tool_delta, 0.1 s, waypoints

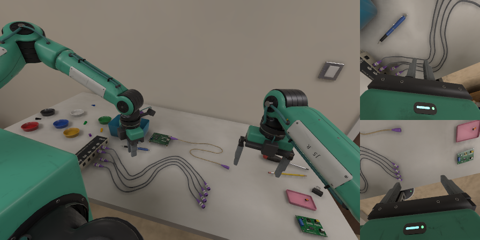R 269 358 381, 0 100 0, 95 0 -31, 110. L -140 456 517, 0 100 0, 59 0 -80, 19. Base. Camera 1346, 5 50 86, 100 -10 0

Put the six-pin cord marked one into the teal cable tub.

R500501501500500500500 L550550505499500457500 B500500500
